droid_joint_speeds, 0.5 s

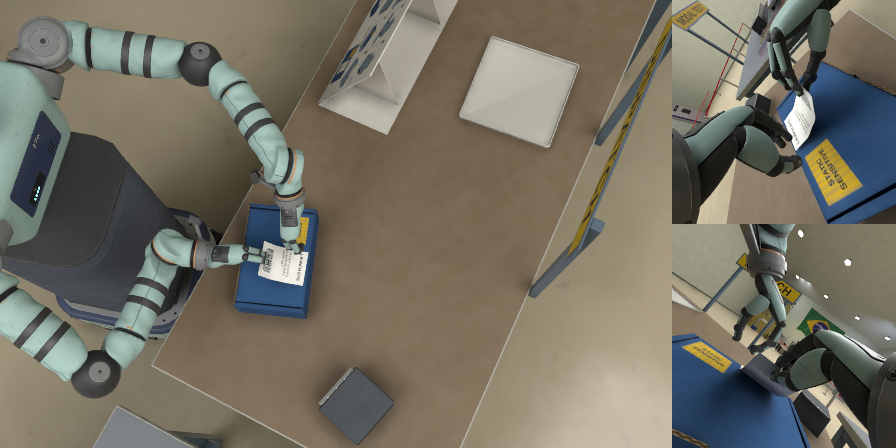R joints 64 42 -80 112 8 -93 134, 553 -56 916, 67 15 -73, 74 -3 68, 0, tips 13 35 104, 18 43 105, 4 44 104. L joints 80 29 -63 61 111 -65 -25, 614 5 910, 13 3 -99, -17 99 0, 22, tips 13 -22 104, 18 -57 105, 3 -56 105. Torso joints 240. Base. Camera 879 -392 2422, -12 28 -95, 98 21 -6

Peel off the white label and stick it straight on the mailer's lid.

[0.08, 0.01, 0.05, -0.05, 0.07, 0.07, -0.06, 1.00, 0.000, 0.000, 0.000, 0.000, 0.000, 0.000, 0.000, 0.000, 0.000, 0.00, 0.00, 0.00, 0.00, 0.00, 0.00, 0.00, 0.72, 0.000, 0.000, 0.000, 0.000, 0.000, 0.000, 0.000, 0.000, 0.000, 0.000, 0.000, 0.000, 0.000]
